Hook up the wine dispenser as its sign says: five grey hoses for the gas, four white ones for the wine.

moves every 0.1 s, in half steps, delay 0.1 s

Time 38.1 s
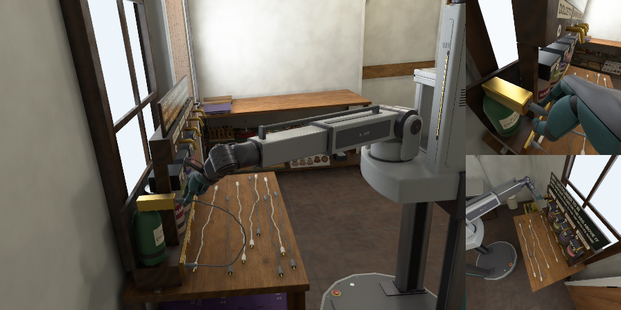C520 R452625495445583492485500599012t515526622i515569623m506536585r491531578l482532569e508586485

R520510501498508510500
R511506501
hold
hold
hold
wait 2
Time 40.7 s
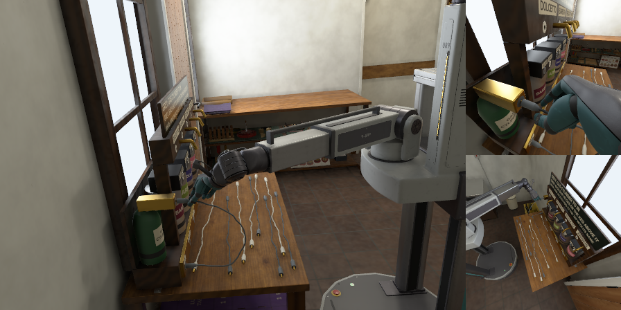C520 R456627495439579494490500600001t515537622i515570623m506537586r491531578l482532570e513589484

Rt499504500
Rt499505500
Rt500504498i501492499m500499499r500500498l501500499
Rt500502499i500495500m500499500r500500499l500501501
Rt500504499i501494499
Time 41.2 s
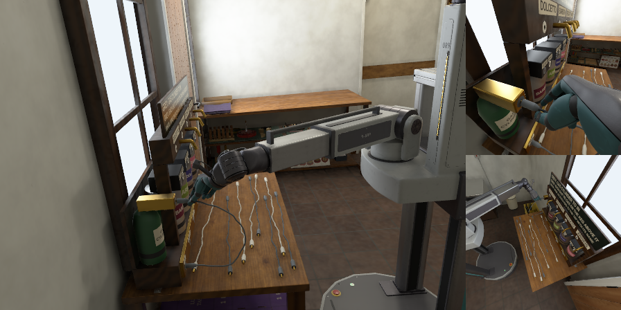C520 R456627495439579494490500600000t515540623i515569623m506537587r491531578l482532570e513589484

Ri500498500
Ri500498500
Ri499500500
Ri500498500
Ri500496499
Ri501495499
hold
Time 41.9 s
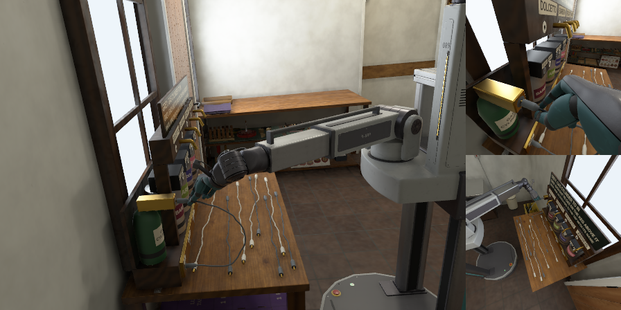C520 R456627495439579494490500600000t516540623i516562622m506537587r491531578l481532571e513589484

Rt500506497i500503500l501500500
Rt501513494i501496499m500498496r500499497l501499497
Rt501516493i501492498r500499496l502499496
Rm500498496r500499496
Rm500498496r500499496l502500496
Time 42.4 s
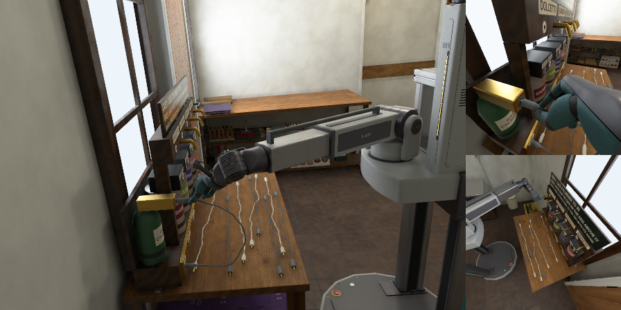C520 R456627495439579494490500600000t516543622i516561622m506537585r492531576l482532568e513589484

Rm500498496r500499496l502500496
R498500501m500498496r500499496
Rm500498496r500499496l501499496
Rm501498496r500499496l500499496
R494498500m501499496r500499496
R489496499m501499496r500499496l500500497
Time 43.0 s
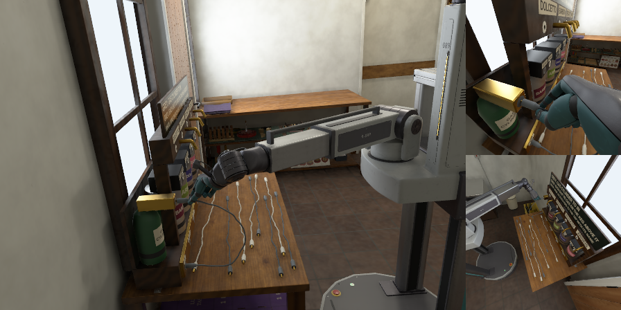C520 R456627495439579494490500600000t516544622i516560622m506536582r492529570l483531561e513589484

R484498500t501514494i501491498m500499496r500500496
R479500500t502516492i502487496m500499496r500500496
R473502500t503518491i503483495m500499496
R476502500t504522489i503479493r500500497
R484498500t505523488i504478492m501499496
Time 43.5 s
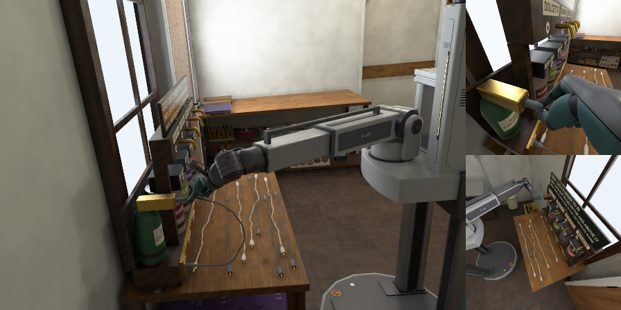C520 R453627495439579494491500600000t513547620i516560622m506537580r492528566l483531557e510589483

Rt506525486i504475490
Rl501500500
hold
Ri503475490
R487496501t506522487m500499498l500500501
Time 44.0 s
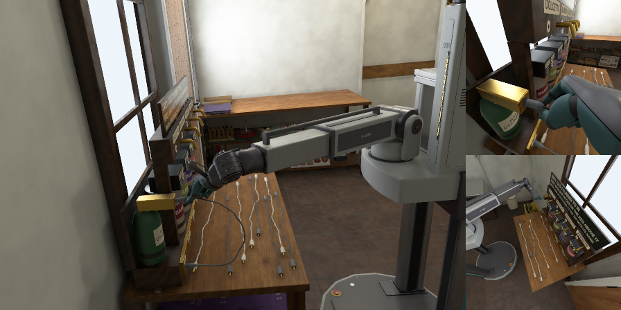C520 R453627495439579494491500600000t513549619i518560622m506538579r492528565l483530557e510589483

R490498501t504511494i501485495m500498500r499501502l500500502
R494500502t502490501i499500500m500498505r499501505l500501508
R497500505500500500500t502477502i498510501m500498504r499502511l499501509
R500502506t501476502i498512501l500501508
Rt501481502i499513501m500500504r500502506
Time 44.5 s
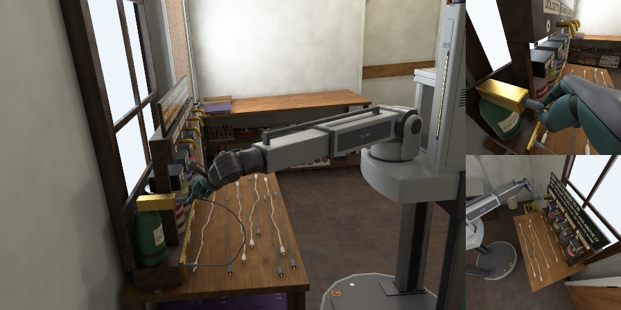C520 R453627495439579494491500600000t515540620i516561622m506537582r492529571l483531562e510590483

R503500503t500493501i500505501m500500504r500501503l500501502
Ri500501500r500501502l500501502
Rt500501500l500501504
hold
Rl500500502
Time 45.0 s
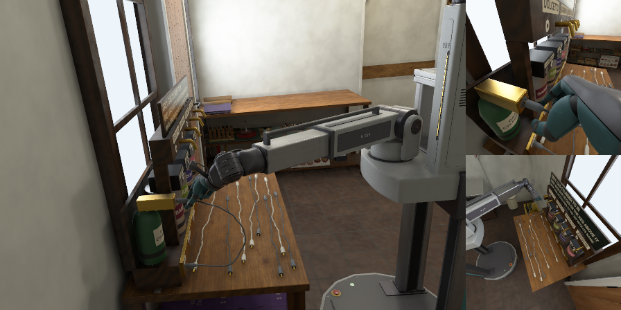C520 R453628495439579494491500600015t515524622i515571623m506537587r491531577l482532568e511590484

Rl500500502
hold
R504498502
R508496501
R510496502500498500500
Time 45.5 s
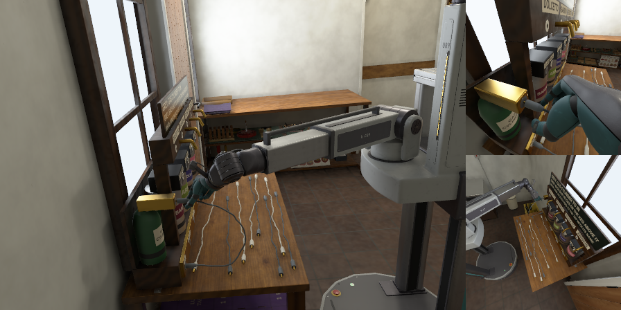C520 R454628495439579494491500600015t515524622i515571623m506537587r491532578l482532570e511590484

R510496502
hold
hold
hold
R500500503
Rt500502500i500501500
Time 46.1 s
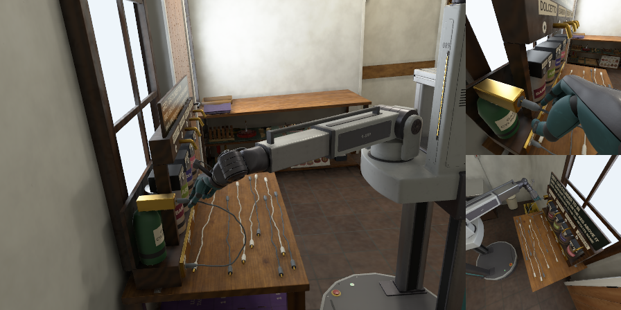C520 R456627495439579494490500600015t515524622i515571623m506537587r491532578l482532570e513589484

Rt500505500i500498500
hold
Rt500505500
Rt500504500i500498500
Rt500504500i500498500
Rt500504500i500498500
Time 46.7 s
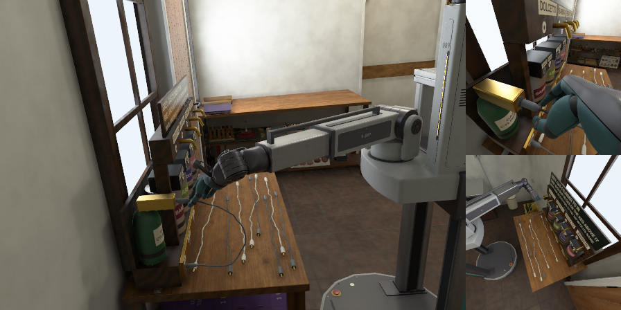C520 R456627495439579494490500600007t516530622i515568623m506537587r491532578l482532570e514589484

Rt499504500i500498500
Rt499504500i500497500
Rt499504500i500497500
Rt500504500i500496500
Rt500504500i500495499
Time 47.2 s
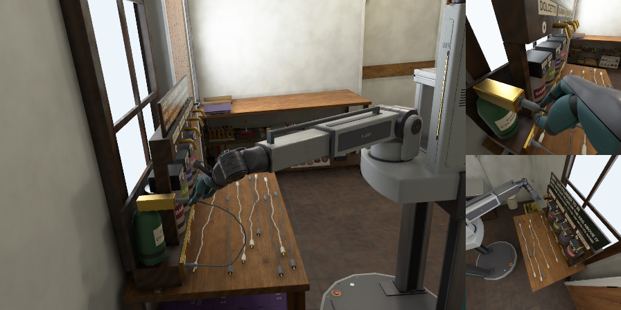C520 R456627495439579494490500600000t515536622i515565623m506537587r491532578l482532570e514589484

Rt500504500i500495499
Rt500504500i501496499
Rt500504500i500501500
Rt500505500i500503501
Ri499504501
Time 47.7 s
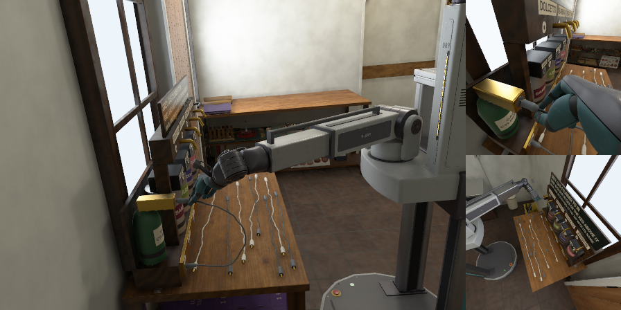C520 R456627495439579494490500600000t515540623i516560622m506537587r491532578l482532570e514589484

Rt500504499
Ri500498500
Ri501496499
Ri501495499
hold
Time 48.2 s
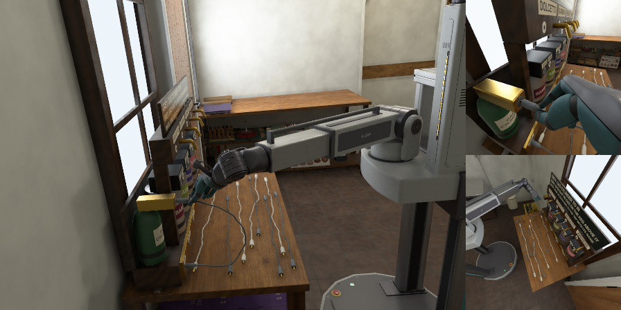C520 R456627495439579494490500600000t515541623i516561622m506537588r491532578l482532570e514589484

Rt500506497i499503500m500499499
Rt501513494i500496499m500498496r500499496l501500497
Rt501516493i501493498l502499496
Rm500498496r500499496
Rt501512495m501498496r500499496l502499496
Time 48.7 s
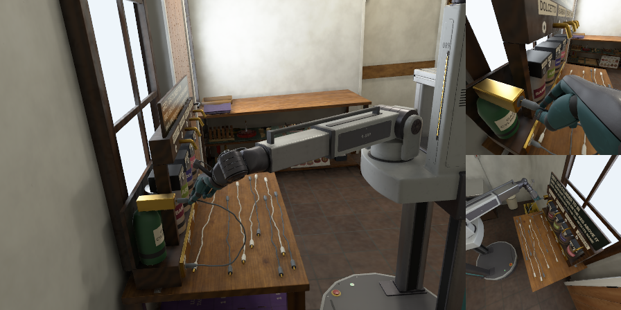C520 R456627495439579494490500600000t516544621i516560622m506537586r491531576l483531567e514589484

Rm501498496r500499496l501499496
Rm501498496r500499496l501499496
Rm500498496r500499496l501499496
Rm500498496r500499496l501500497
R497498500m500498496r500499496
R494496500m500499496r500499496l500501498
R489498499t501512494i501492498m500499496r500499496
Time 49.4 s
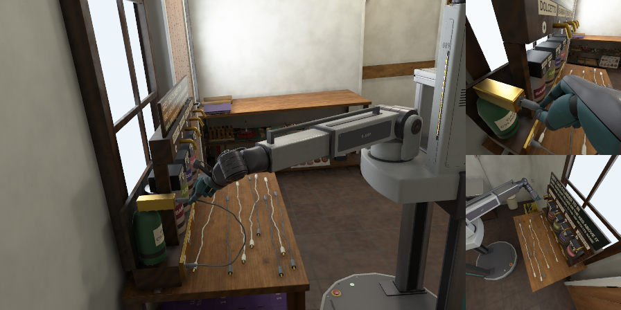C520 R456627495439579494490500600000t516544621i516560622m506537582r492529569l484530560e514589484

R482500500t501515493i502489497m500499496r500500496l500501498
R476502500t502518491i502485496m500499496r500500496
R473502500t504519490i503481494m501499496
R476504500t505521489i504479493m501499496r500500497
Rt506523487i504477491m501499496
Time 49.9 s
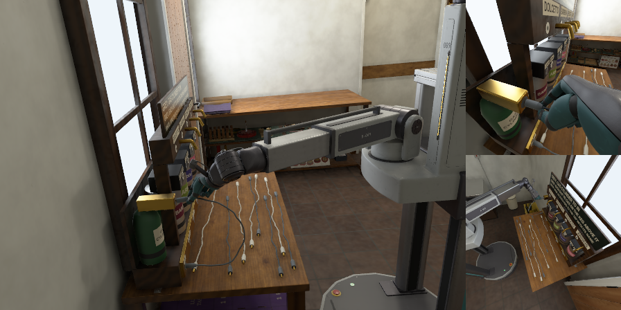C520 R453627495439579494491500600000t513547619i516560622m506537579r492528565l483531557e510589483

Ri504477491
R486496499i503476491
hold
hold
R491498502t507520489i504478492m500499499
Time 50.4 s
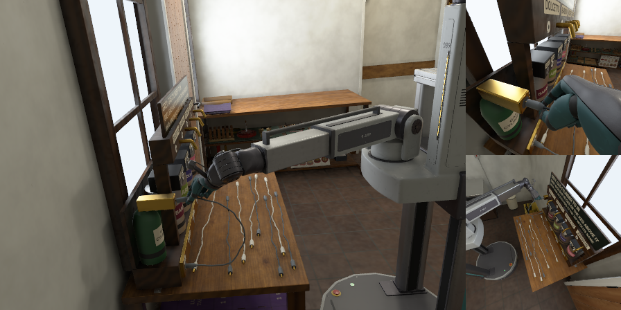C520 R453627495439579494491500600000t512549619i516560622m506538578r492528564l483531557e510589483

R495500504t505509495i502486496m500498500r500501502l501500503
R497502505500500500500t503489501i500502500m500498505r499501506l500500505
R501504507t503476503i499513501m500498509r499502512l500500511
R500502506499500498500t502474503i498515502r499502510l499501511
R501500504i499513501
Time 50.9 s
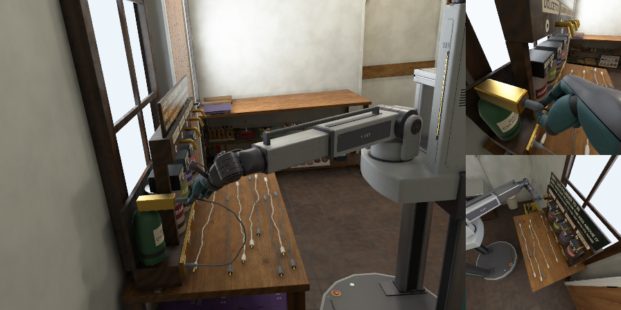C520 R453628495439579494491500600001t515534621i516565622m506536584r491530573l483531564e511590484

Rt500492500i500504500r500501503l499501505
Rt500499500
Rl500501502
hold
hold
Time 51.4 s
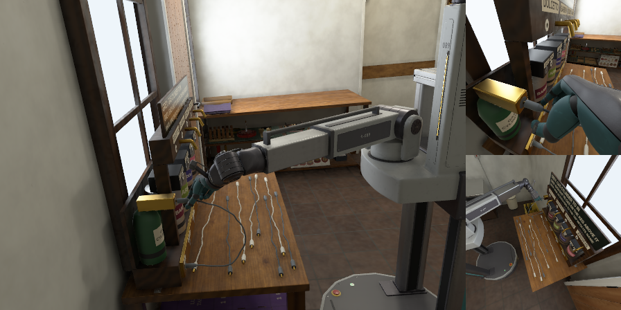C520 R454628496439579494491501600017t515522622i515572623m506536587r491531578l482532570e511590484

hold
R503498500
R507496499
R508496501501498502500
R508496501
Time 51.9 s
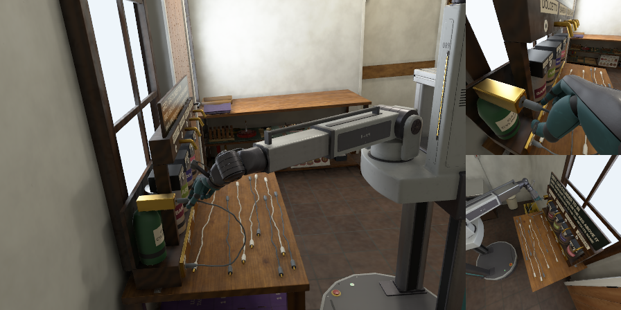C520 R455627495439579494491501600016t515523622i515572623m506536587r491531579l482532570e512589484

hold
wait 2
R501500502
R503500500t500502500i500501500
Rt500505500i500498500
hold
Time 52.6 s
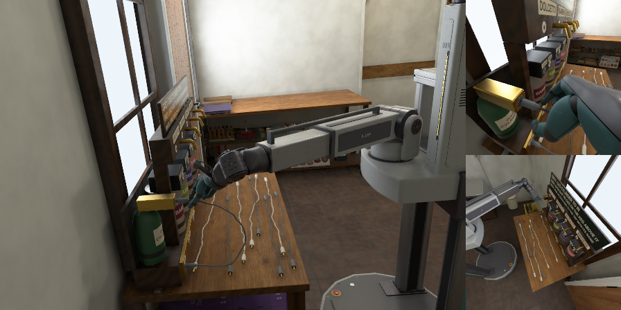C520 R456627495439579494490500600016t515523622i515572623m506536587r491531579l482532570e514589484

Rt500505500
Rt500504500
Rt500504500
Rt500504500i500499500
Rt500504500
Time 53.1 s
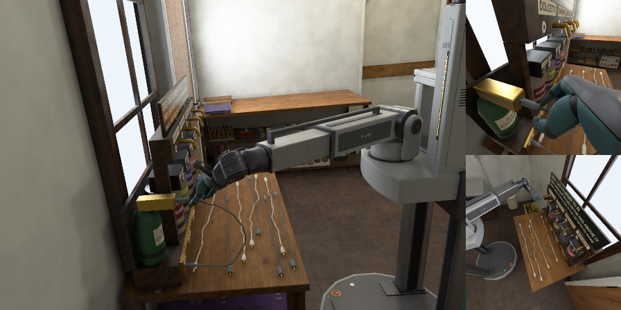C520 R456627495439579494490500600008t515530622i516570623m506536587r491531579l482532570e514589484

Rt499504500i499499500
Rt499504500i499499500
Rt500504500
Ri500498500
Rt500504500i500498500
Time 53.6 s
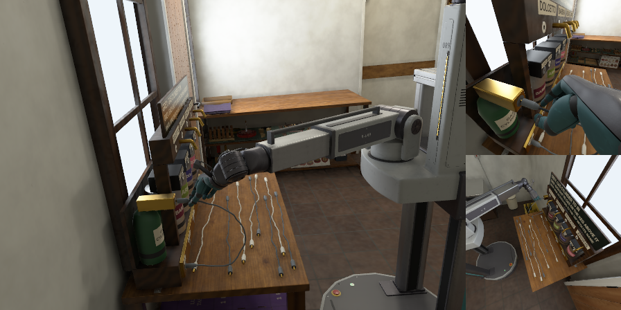C520 R456627495439579494490500600002t515536622i515569623m506536587r491531579l482532570e514589484

Rt500504500i500498500
Ri500497500
Rt500504500
Rt500504500i501497500
Rt500505499i501496499
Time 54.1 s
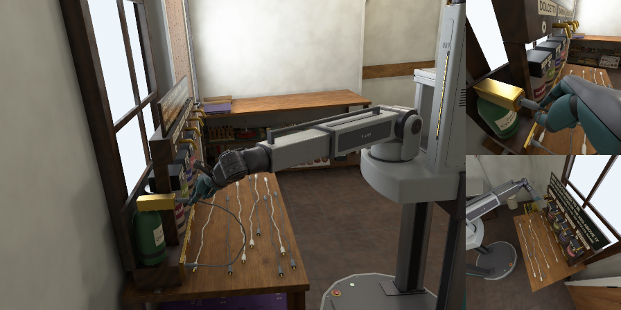C520 R456627495439579494490500600000t515539622i515565623m506536587r491531579l482532570e514589484

Ri501495499
Ri500498500
Rt499505499i499502500
hold
Ri500499500
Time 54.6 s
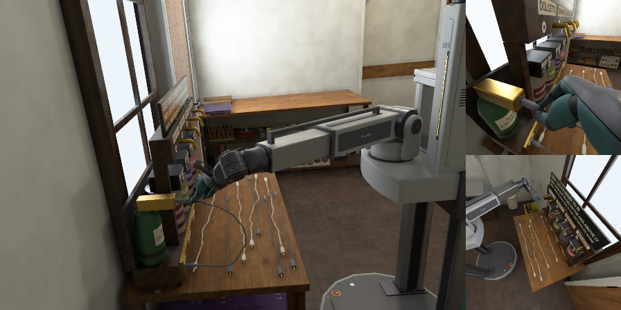C520 R456627495439579494490500600000t516541623i516563622m506537587r491531579l482532570e514589484

Rt500506499i501496499
Rt500503499i501495499
Rt499503499
Rt499506499i499508501
Rt500507497i500503501m500499499r500500499
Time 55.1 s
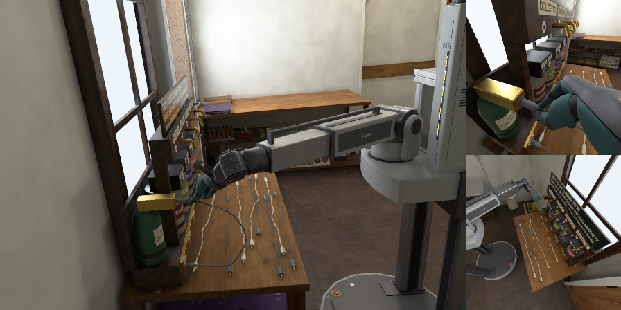C520 R456627495439579494490500600000t516541623i516560622m506537587r491531579l482532570e514589484

Rt501515493i501495499m500498496r500499496l501499497
Rt501521489i502484496l502499496
Rt502522488i503481494m501498496r500499496
Rm501498496r500499496l502500496
Rt500513494i501492498m501498496r500499496l501499496
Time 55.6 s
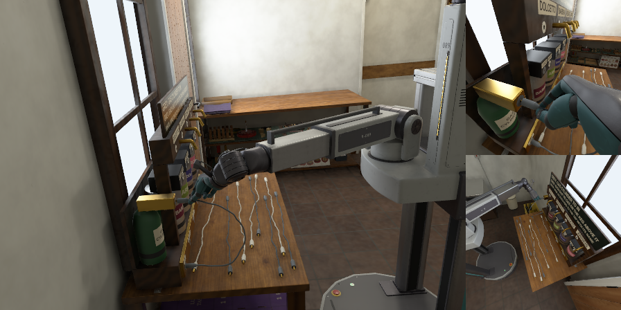C520 R456627495439579494490500600000t517546621i517560622m506537585r492530575l483531567e514589484

Rt500514493i501490497m500498496r500499496
Rt500512495i501492498m500498496r500499496l501499496
Ri501492498m500498496r500499496l501500496
Rr500499496
R497498503t500512495m501498496r500499496l500500498
R494498502i501492498r500499496l500500498
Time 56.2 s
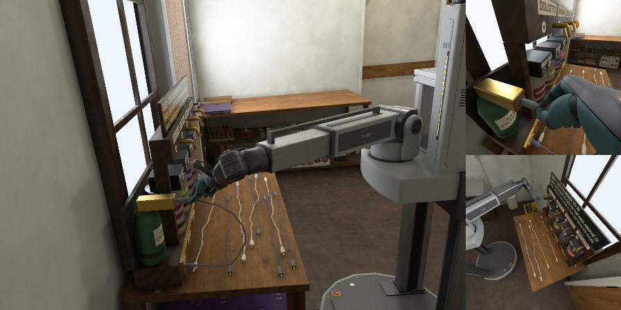C520 R456627495439579494490500600000t517546621i516561622m506537583r492529569l484530560e514589484

R490498501m501499496r500500496
R486498499t501515493i502489497l500501499
R479500500t501517491i502486496m500499496
R473502500t502520490i503483495r500501497
R472504498t504522488i504479493m500499496
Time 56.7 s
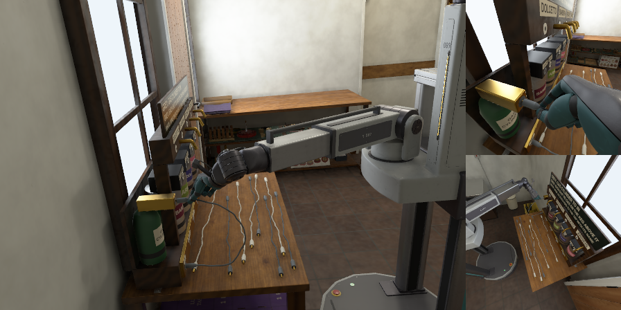C520 R455626494439579494491500600000t515546621i516561622m506538581r492528565l483531557e512589483

R474504501t505524487i504475491m501499496
Rt507525486i505473490m501499496
Rt506524486
hold
hold
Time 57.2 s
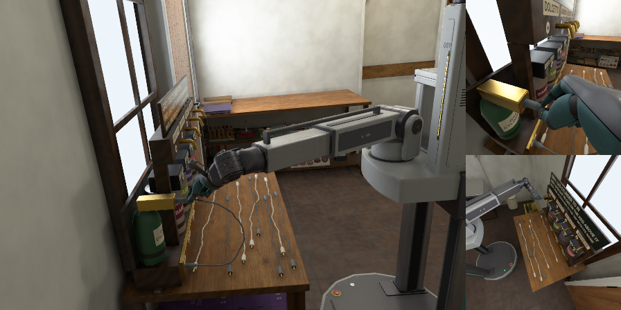C520 R453626494439579495491500600000t512548619i516562622m506539580r492529564l483531557e510589483

hold
R490502504t507521489i504476492m500499499r499500500
R494502505t505505497i502488497m500498500r499500503l501499504
R498502507500500500500t504484501i500503500m500498504r499501507l500501507
R501502507t503476502i499510501m500498507r500502512l499501512
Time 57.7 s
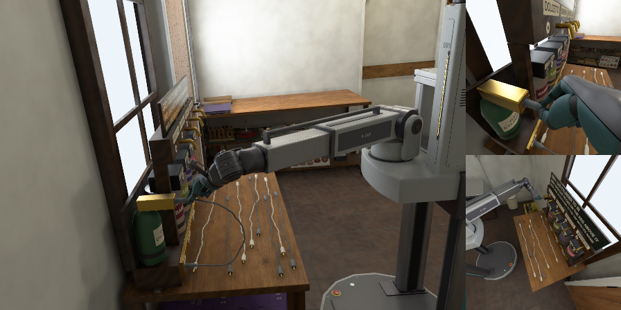C520 R453627495439579494491500600000t512548620i516562622m506539580r492529565l483531557e511589483

R501502504t503475502i499512501m500498506r500502509l499502510
R503500503t500484502r500502506l500501507
R505500503t500494500i500503500l500501504
R505500503t499500500l500500502
hold
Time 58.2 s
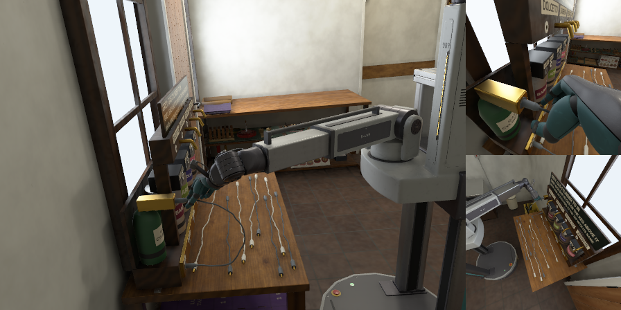C520 R454627495439579494491500600018t515521622i515572623m506536587r492532578l482532570e512589484

Rt500501500
R500500503
hold
hold
R518488503
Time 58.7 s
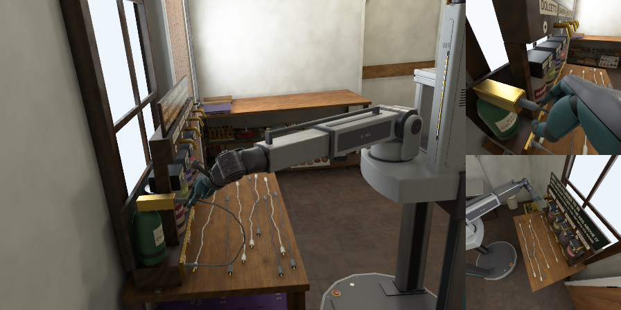C520 R455627495439579494491500600016t515523622i515572623m506536587r492532578l481532570e512589484

R539476505
R557470517499496498500
R565468531499490498500
R557476559499478498500
R543488582497468497500
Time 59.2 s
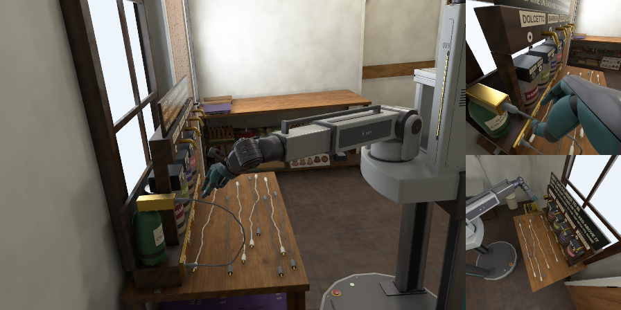C520 R468620500440579490485501599016t515523622i515572623m506536587r492532578l481532570e525584489

R532496591497464497500
R526500594499464498500
R524506591499464498500
R520512586497462497500
R503518577500462497500
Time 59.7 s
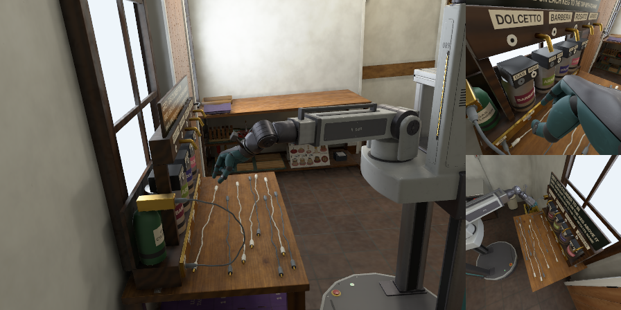C520 R477620524449580469452504588016t515523622i515572623m506536587r492532578l481532570e541583522

R485526568502462499500
R479538564500464500500
R483546565500464500500
R493558565500462500500
R503566561501462502500
